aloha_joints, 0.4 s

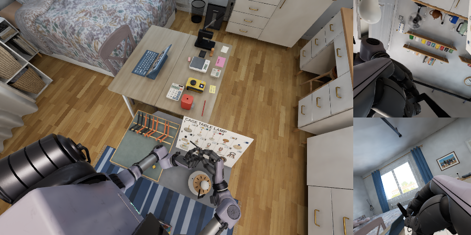R joints -21 -8 118 84 -62 -27, 344 13 361, 0 96 -27, 88 13 46, 0, tips 14 41 124, 21 55 125, 5 55 125, -12 43 56, -28 40 51. L joints -16 -5 76 138 -76 106, 360 31 312, 77 2 64, 5 99 -9, 1, tips 14 -35 124, 21 -58 125, 5 -45 63, -12 -43 55, -28 -40 50. Torso joints 639. Base. Head 44 67. Camera 202 40 1008, 28 27 -92, 69 -72 0
[-0.283, -0.089, 1.325, 2.417, -1.334, 1.846, 0.02, 0.014, -0.035, 0.124, 0.021, -0.058, 0.125, 0.005, -0.045, 0.063, -0.012, -0.043, 0.055, -0.028, -0.040, 0.050, -0.374, -0.135, 2.053, 1.461, -1.076, -0.474, 0.00, 0.014, 0.041, 0.124, 0.021, 0.055, 0.125, 0.005, 0.055, 0.125, -0.012, 0.043, 0.056, -0.028, 0.040, 0.051, 0.639, 0.000, 0.000, 0.000, 0.768, 1.172]

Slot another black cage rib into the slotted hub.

[-0.283, -0.089, 1.326, 2.417, -1.334, 1.847, 0.09, 0.015, -0.029, 0.124, 0.022, -0.064, 0.126, 0.005, -0.044, 0.072, -0.012, -0.040, 0.064, -0.028, -0.038, 0.058, -0.374, -0.135, 2.053, 1.460, -1.077, -0.474, 0.00, 0.019, 0.069, 0.110, 0.020, 0.041, 0.119, 0.005, 0.040, 0.117, -0.012, 0.043, 0.056, -0.027, 0.040, 0.051, 0.639, 0.000, 0.000, 0.000, 0.768, 1.172]
